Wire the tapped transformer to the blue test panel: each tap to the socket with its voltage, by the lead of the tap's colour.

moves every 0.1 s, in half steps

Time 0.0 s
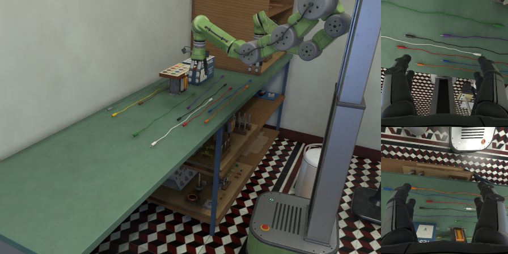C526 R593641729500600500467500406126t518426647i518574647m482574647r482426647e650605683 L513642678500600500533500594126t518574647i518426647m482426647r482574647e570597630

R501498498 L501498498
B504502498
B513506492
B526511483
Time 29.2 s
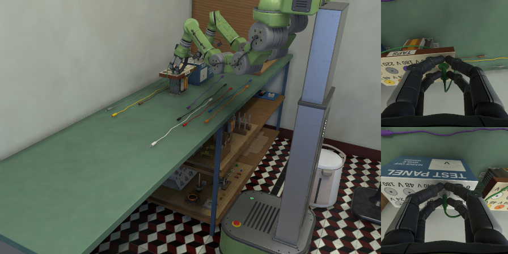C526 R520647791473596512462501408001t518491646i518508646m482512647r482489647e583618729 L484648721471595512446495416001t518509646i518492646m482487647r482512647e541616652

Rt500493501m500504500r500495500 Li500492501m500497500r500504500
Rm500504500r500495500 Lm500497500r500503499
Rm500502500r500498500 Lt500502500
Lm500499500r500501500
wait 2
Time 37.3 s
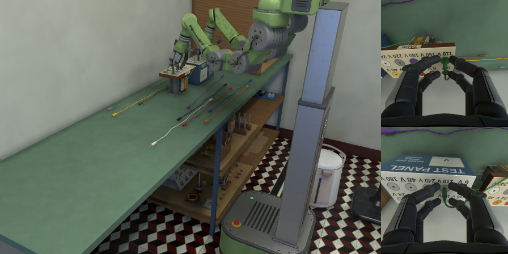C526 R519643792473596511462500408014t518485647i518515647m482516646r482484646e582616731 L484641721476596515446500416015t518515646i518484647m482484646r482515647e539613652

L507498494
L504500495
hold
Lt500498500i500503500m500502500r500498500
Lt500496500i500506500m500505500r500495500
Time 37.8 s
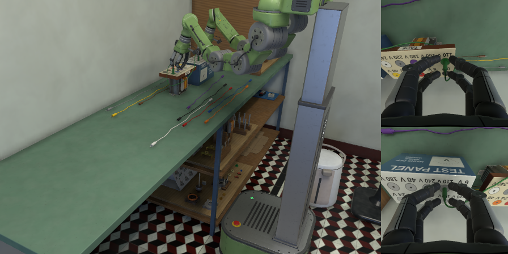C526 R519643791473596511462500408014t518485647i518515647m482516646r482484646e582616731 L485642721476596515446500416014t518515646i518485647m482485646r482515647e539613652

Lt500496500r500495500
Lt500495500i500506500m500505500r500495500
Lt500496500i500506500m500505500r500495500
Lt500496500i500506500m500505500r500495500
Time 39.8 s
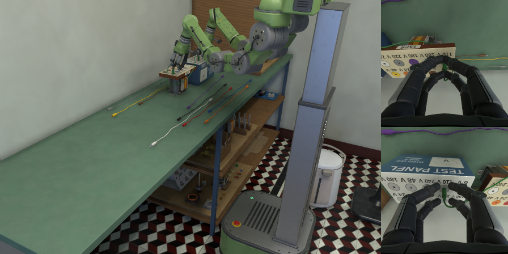C526 R520643791473596511462500408014t518485647i518515647m482515646r482484646e582616731 L484642721474595517447500415000t518502645i518494648m482496647r482505647e539615652

L501542498
L499544497
hold
hold
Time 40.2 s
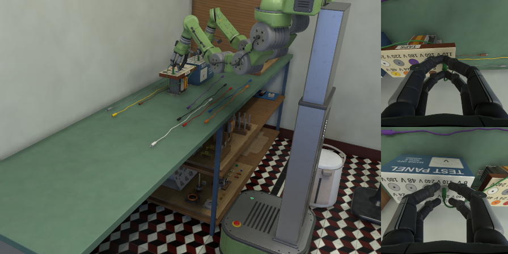C526 R520643791473596512462500408014t518485647i518515647m482515646r482484646e581616731 L484643721473594518447501415000t518502645i518494648m482496647r482505647e539615651

hold
Lr500446444
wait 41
L500530500
L500520500
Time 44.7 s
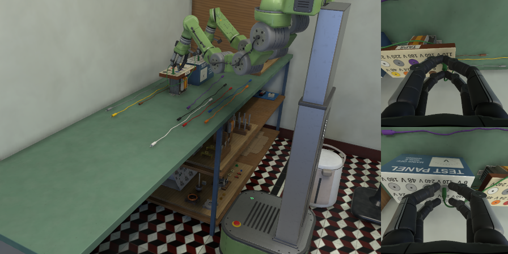C526 R520643791473596512462500408014t518485647i518515647m482515646r482484646e581616731 L484643721473595518447500415000t518502645i518494648m482496647r482505647e539615652

L498512499
L499506497t500462468i500555443m500552446r500447445
L501506498t500471478i500547460m500543463r500456462
L501506498t500493494i500519487m500516489r500483488
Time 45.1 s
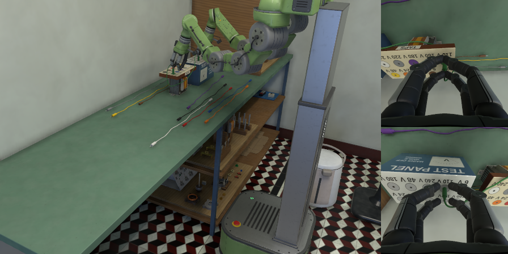C526 R520643791473596511462500408014t518485647i518515647m482516646r482484646e582616731 L484643721475596516447500415000t518502646i518494648m482496647r482505647e539614652

Lt500511500i500494498m500492499r500507499
Lt500512501i500490499m500488500r500510500
Lm500486501r500512501
Lm500492501r500511501
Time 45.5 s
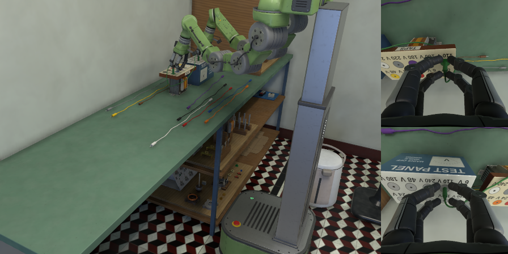C526 R519643792473596511462500408014t518485647i518515647m482516646r482484646e582616731 L484644721476596515446500416010t518514646i518488646m482487646r482513646e539614652

Lr500505500
R502494495 L502494496m500501500r500499500
R505476493 L504476495
R507456494t500497500i500503500m500503500r500498500 L508454492t500503500i500496500m500497500r500501500
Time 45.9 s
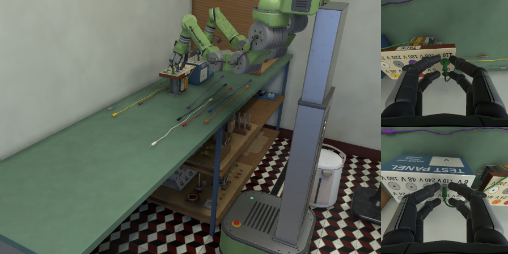C526 R520642791473596511462500408014t518485647i518515647m482515646r482484646e582615731 L484642721476596515446500416015t518515647i518485647m482484646r482516646e539613652

R511440494t500496500i500504500m500504500r500497500 L511438490
R515434491m500504500 L513434486t500503500r500503500
R516436488502498496500m500502500r500498500 L512440479497502501500
R518446484504494491500 L508456466492506503500
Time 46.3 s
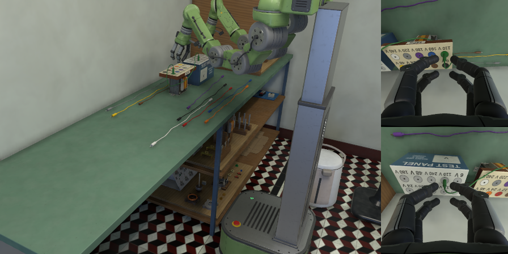C526 R522629790473596512462501407021t518481647i518519647m482519646r482482646e582608731 L487629719476596515446500416021t518519647i518481647m482481646r482519646e539607653

R521468472508488482500 L503490440482512505500
R525492463512482473500 L495524417475516507500
R527510455517476466500 L492548400470520509500
R526520450520472461500 L489560392467524510500
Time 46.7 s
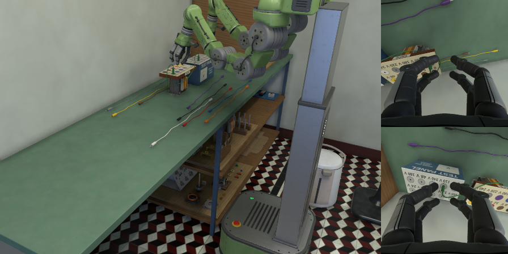C526 R527626784488598518475514404022t518481647i518519647m482519646r482481646e581604725 L486632703472596504438484423022t518519647i518481647m482481646r482519646e542610646

R527526449520472459500 L490564389465524511500
R529526449520472459500 L490564389465524511500
R528528451520472459500 L492562389465524509500
R526528450519470458500 L492558389463526505500
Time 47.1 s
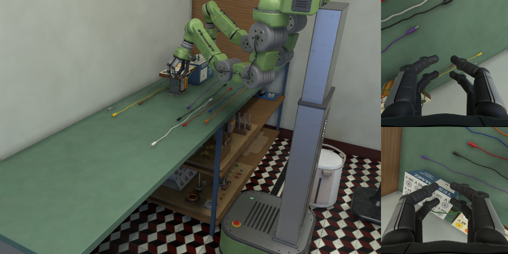C526 R534632774511594532502532405022t518481647i518519647m482519646r482481646e583605712 L483645680464592487427464442022t518519647i518481647m482481646r482519646e548620633

R527530449518470460500e517512442 L494546390461526498500e516522470
R529532445518470460500 L499536390460528491500
R530538443517468462500 L502526392459528484500
R532540442517466462500e531558450 L505522391456528481500
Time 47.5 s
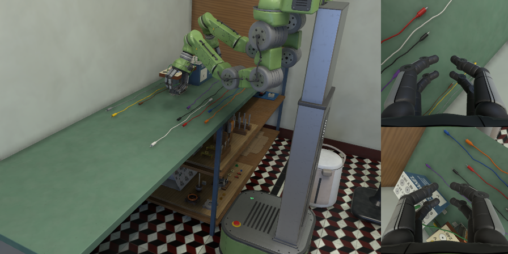C526 R540638764528583548533539414022t518481647i518519647m482519646r482481646e588609700 L483652658465588469416456469022t518519647i518481647m482481646r482519646e553624622

R532540442514466463500e534564454 L504518392457526479500
R532542442514466463500 L505520395455526478500
R532542442514466463500e547544458 L504518397458526477500
R532544442514468464500e552542462 L505520399460526478500
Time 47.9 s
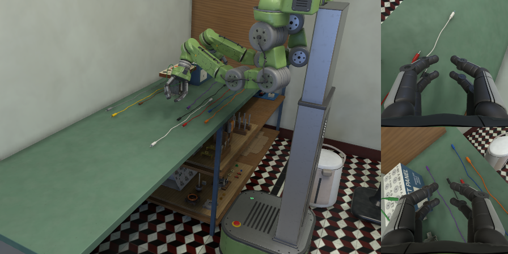C526 R546646752533568565563535431022t518481647i518519647m482519646r482481646e598621690 L483656635470581450406465499022t518519647i518481647m482481646r482519646e556622615

R531540444512472468500 L506516407466522483500
R529536449509476475500 L506514422474516489500
R520524470505486485500 L504510451485508494500
hold
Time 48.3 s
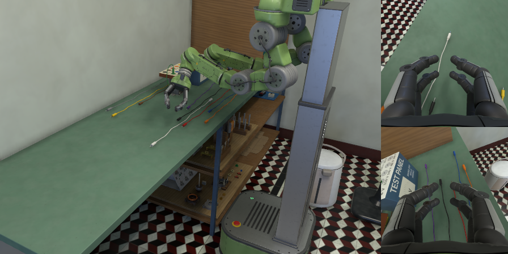C526 R552653743533558575579526445022t518481647i518519647m482519646r482481646e607626685 L484659619471574439404475516022t518519647i518481647m482481646r482519646e561623608

hold
hold
hold
R503498497 L503498497
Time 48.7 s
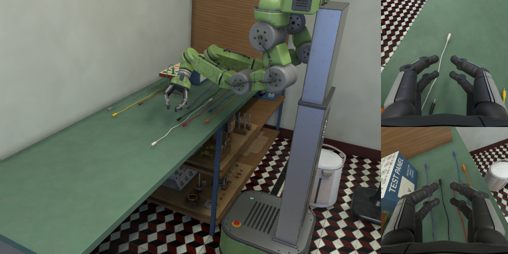C526 R552653743533558575579526445022t518481647i518519647m482519646r482481646e607626685 L484659619471573439404476516022t518519647i518481647m482481646r482519646e561623608

B500497500
B500489500
B500477500
B501464500
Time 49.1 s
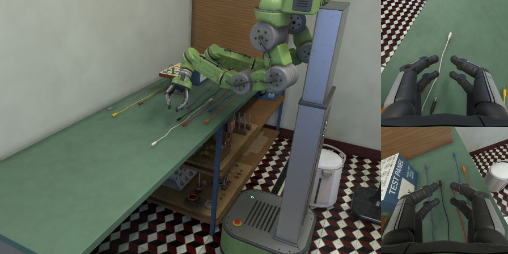C526 R553653745533557575579526445022t518481647i518519647m482519646r482481646e609626689 L485659622471574439404476516022t518519647i518481647m482481646r482519646e563623612

B501452500
B501444501
B500439501
B500438500
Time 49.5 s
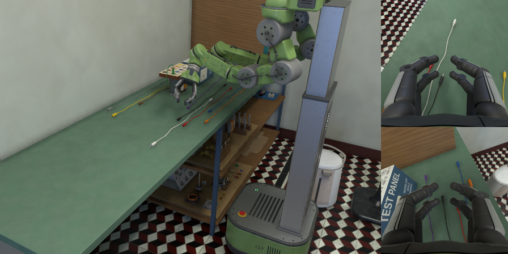C526 R564654767533558575579526445022t518481647i518519647m482519646r482481646e619626708 L496659643471573439404475516022t518519647i518481647m482481646r482519646e573623632

B500438500
B501441500
B501446501
B501455500
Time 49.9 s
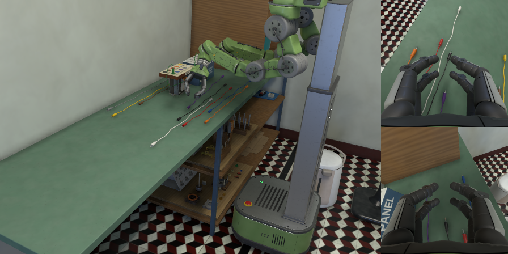C526 R575653789533558575579526445022t518481647i518519647m482519646r482481646e630626730 L507659665471573438404475516022t518519647i518481647m482481646r482519646e584623654

B500465500
B500477500
B500490501
hold
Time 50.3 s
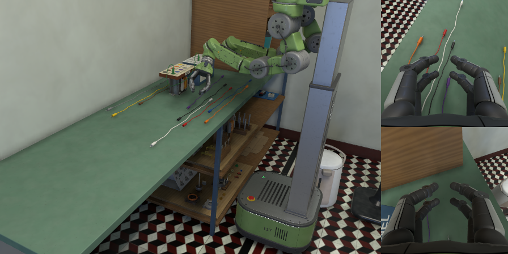C526 R580654799533558575579526445022t518481647i518519647m482519646r482481646e634625740 L512659675471573438404475516022t518519647i518481647m482481646r482519646e589623663

hold
hold
hold
hold
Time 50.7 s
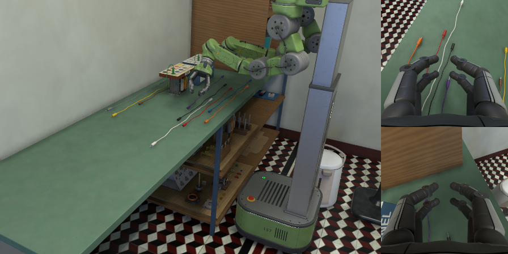C526 R579653797533557575580526445022t518481647i518519647m482519646r482481646e634626740 L511659673471574439404476516022t518519647i518481647m482481646r482519646e588623663

hold
hold
hold
hold
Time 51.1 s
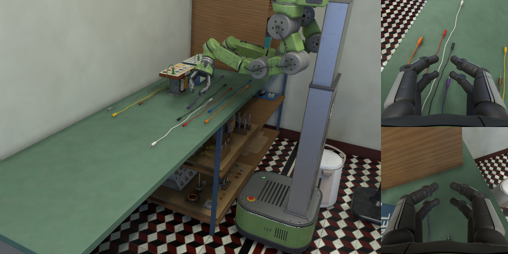C526 R579653798533558575579526445022t518481647i518519647m482519646r482481646e634626740 L512659674471573439404475516022t518519647i518481647m482481646r482519646e588623663

R466520527507492484500 L480494496485506494500
R433542553514486469500 L459492493468510488500
R416560566517482462500 L448504494461512485500
R418568562518480464500 L449520497463512486500
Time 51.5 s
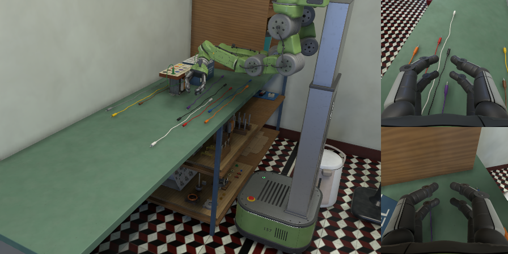C526 R568660807537545581587515453022t518481647i518519647m482519646r482481646e621628743 L505658672472563428404486524022t518519647i518481647m482481646r482519646e582621669

R427574555517480466500 L456536496464512488500
R441570544515484472500 L466540494467512490500
R465544524508488482500 L481528494481508494500
R488514508 L495510498495504498500
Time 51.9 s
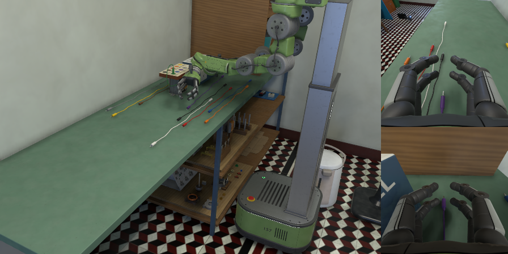C526 R556673816536529589593500462022t518481647i518519647m482519646r482481646e605630746 L497665671472549417405500533022t518519647i518481647m482481646r482519646e574623675

hold
hold
R503500499
hold
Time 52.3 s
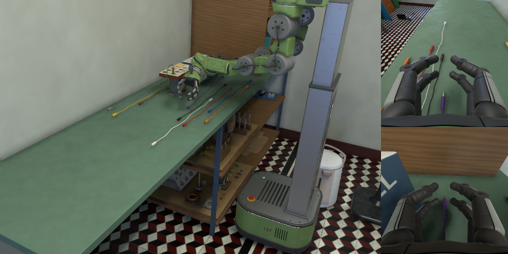C526 R556673816535529589593500464022t518481647i518519647m482519646r482481646e606630746 L497665671471549418406500533022t518519647i518481647m482481646r482519646e574623674

R499502502
R501504503 L502500501
L504500502
hold
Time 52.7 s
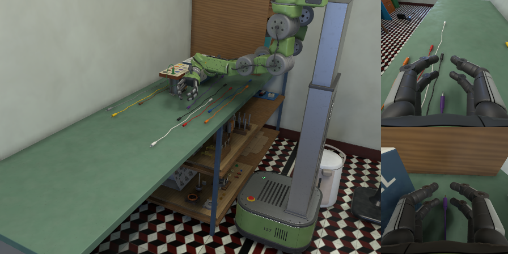C526 R556674817535529589593500464022t518481647i518519647m482519646r482481646e605631746 L497666672471549418406500533022t518519647i518481647m482481646r482519646e574624675

hold
hold
R506520507500496500500
R509542515500494500500
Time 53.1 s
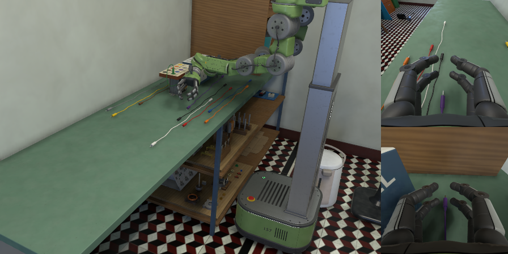C526 R556675817534529589593500464022t518481647i518519647m482519646r482481646e606631747 L497666672471549418406500533022t518519647i518481647m482481646r482519646e574624675

R508546512
R504532506
R504518502499498502500
hold
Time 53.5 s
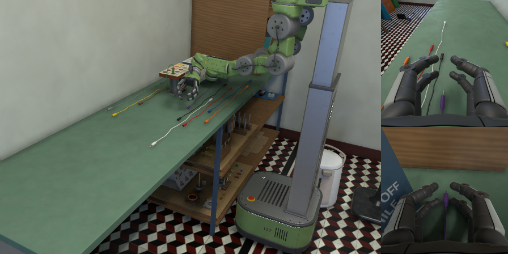C526 R556682819532529590594500466022t518481647i518519647m482520646r482482646e605633747 L497665671471549418406500533022t518519647i518481647m482481646r482519646e574623675

Rt500505500i500495500m500495500r500504501
hold
Rt500505500i500495500
Rt500505500i500495500m500494500r500506500
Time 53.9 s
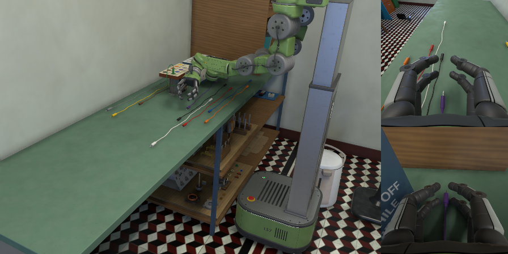C526 R556682819532529590594500467013t518486647i518515647m482520647r482483647e605633747 L497666671471549418406500533022t518519647i518481647m482481646r482519646e574624675

Rt500505500i500495500m500493499r500507499
Rt500505500i500495500r500508499
Rt500505500i500495500m500492499r500508499
Rt500505500i500495500m500492499r500507499
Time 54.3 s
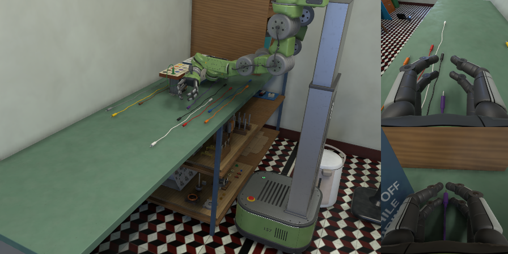C526 R556682819532529590594500467002t518492647i518509647m482519648r482488648e605633747 L497665671471549418406500533022t518519647i518481647m482481646r482519646e574624675

R504510502500500500500t500504500i500495500m500492499r500507499
Rt500503500m500491499r500507499
R505510502t500497499i500502499m500490498r500500499
Rm500488497r500498499
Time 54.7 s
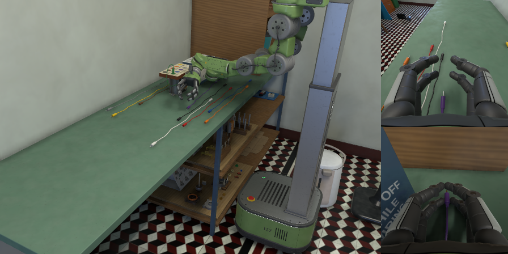C526 R556682819532528590594500467000t518494647i518508648m482518649r482492647e605633747 L497665671471549418406500533022t518519647i518481647m482481646r482519646e574624675

Rt500497499m500486496
Rm500485496r500498499
R504500502498500504500m500484495
R504486500498500505500m500484495
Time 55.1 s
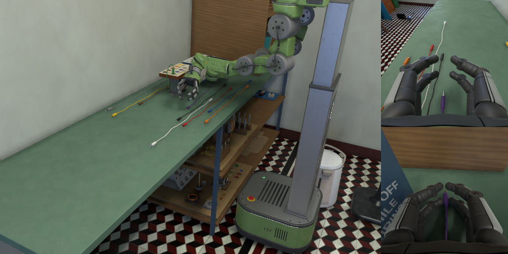C526 R557682819532529590594500467003t518491646i518509646m482513648r482488647e606633747 L497666671471549418406500533022t518519647i518481647m482481646r482519646e574624675

R508472497494500513500m500486495
R515466487490500522500r500505499
R520468478489500530500r500507498 L516502507498500505500
R524470476487500534500r500509498 L537514525491500516500
